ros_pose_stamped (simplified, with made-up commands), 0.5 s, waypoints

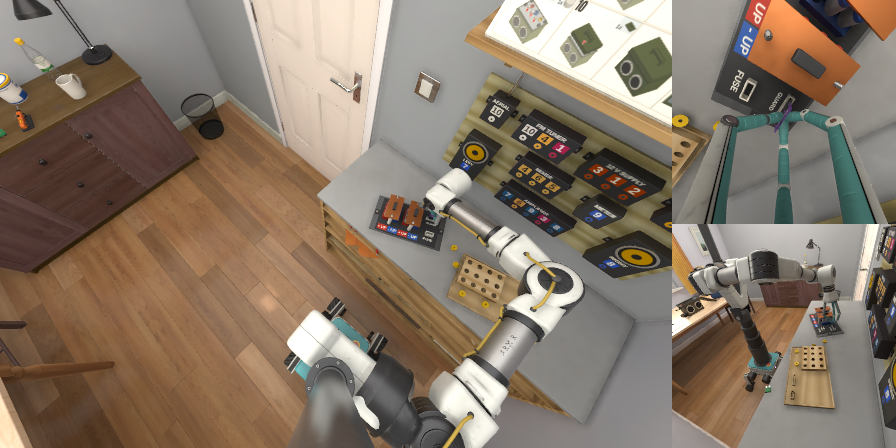R 665 16 63, 17 -6 -98, 92 36 14, 0, tips 0 -7 199, 5 3 198, -5 2 198. Base. Camera 51 33 1046, 31 26 -92, 63 -77 0
pose: {position: {x: 0.6654, y: 0.0160, z: 0.0632}, orientation: {x: 0.564, y: 0.821, z: 0.025, w: 0.088}}
gripper: {position: 0.0000}
thumb: {thumb_x: 0.0000, thumb_y: -0.0065, thumb_z: 0.1991}
index: {index_x: 0.0045, index_y: 0.0025, index_z: 0.1982}
middle: {middle_x: -0.0046, middle_y: 0.0021, middle_z: 0.1984}
base: {forward: 0.0000, left: 0.0000, turn_left: 0.000}

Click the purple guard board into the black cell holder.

pose: {position: {x: 0.6699, y: 0.0196, z: 0.0591}, orientation: {x: 0.567, y: 0.823, z: -0.018, w: 0.031}}
gripper: {position: 0.0243}
thumb: {thumb_x: 0.0000, thumb_y: 0.0155, thumb_z: 0.1899}
index: {index_x: -0.0124, index_y: -0.0154, index_z: 0.1873}
middle: {middle_x: 0.0134, middle_y: -0.0166, middle_z: 0.1866}
base: {forward: 0.0000, left: 0.0006, turn_left: 0.000}
